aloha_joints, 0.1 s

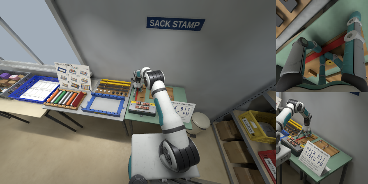R joints -14 66 64 0 50 114, 717 161 7, 0 0 -100, -19 -98 0, 16, tips 0 -16 132, 100 -32 140, 8 14 132, -8 14 132, -98 -32 141. Torso joints 730. Base. Camera 20 185 851, 62 -2 -78, -3 -100 0
[-0.239, 1.144, 1.118, 0.004, 0.879, 1.997, 0.10, 0.000, -0.016, 0.132, 0.100, -0.032, 0.140, 0.008, 0.014, 0.132, -0.008, 0.014, 0.132, -0.098, -0.032, 0.141, 0.730, 0.000, 0.000, 0.000]

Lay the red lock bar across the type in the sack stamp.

[-0.242, 1.056, 1.192, 0.003, 0.894, 1.888, 0.01, 0.000, -0.007, 0.126, 0.100, -0.032, 0.140, 0.005, 0.006, 0.126, -0.005, 0.005, 0.126, -0.093, -0.030, 0.144, 0.731, 0.000, 0.000, 0.000]
